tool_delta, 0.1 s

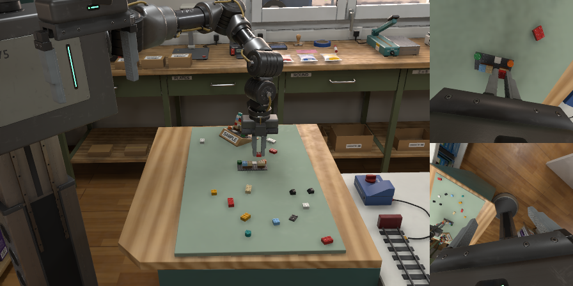R -177 183 556, 0 100 0, -70 0 -72, 110. L 119 618 1119, 0 100 0, 100 0 -1, 15. Base. Camera 1545, -2 46 89, 100 3 0

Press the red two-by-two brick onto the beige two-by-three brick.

R499500500 L491512507500500501492
